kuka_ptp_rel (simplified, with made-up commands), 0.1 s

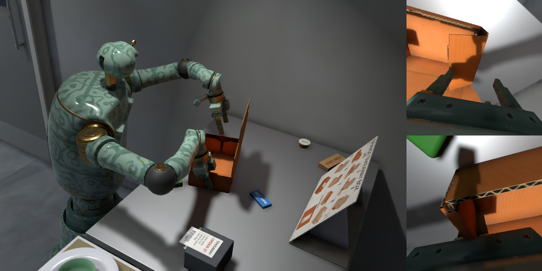R joints 109 42 -99 119 101 -101 123, 524 -177 20, 35 -8 -93, 23 97 0, 9. L joints 113 25 -81 96 120 -113 95, 573 76 141, 31 -6 -95, 22 98 0, 90. Torso joints 212. Base. Camera 446 -1322 980, 3 84 -54, 100 1 6

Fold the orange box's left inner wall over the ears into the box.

R: PTP_REL {A1 -0.01, A2 0.05, A3 0.01, A4 0.03, A5 -0.02, A6 0.02, A7 -0.02}
R: GRIP(0.0)
L: PTP_REL {A1 -0.82, A2 -0.99, A3 -0.77, A4 0.58, A5 -2.17, A6 0.95, A7 1.19}
L: GRIP(90.2)
